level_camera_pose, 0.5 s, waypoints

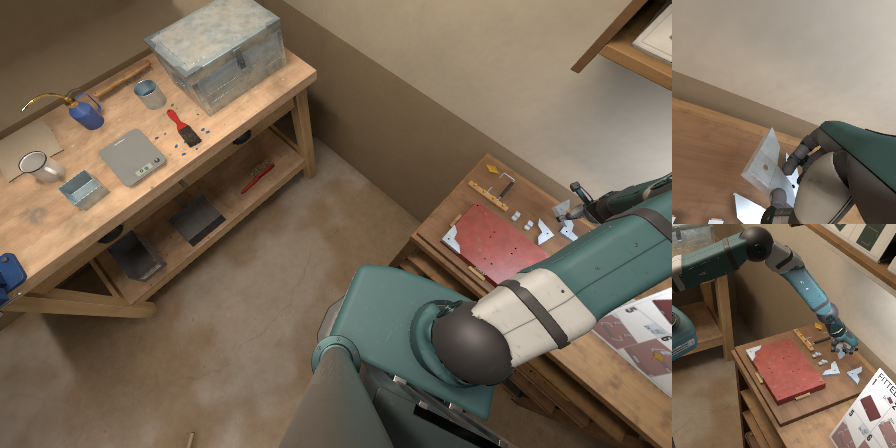R 737 806 336, -19 98 5, 92 16 35, 10, tips 17 29 107, 18 64 108, 6 43 67. Camera 907, 0 93 36, 100 0 0
R684701334481598505592516535010t500500500i500500500m500500500

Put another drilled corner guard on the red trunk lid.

R679698325458582539569557455000t500503498i501493497m500500497
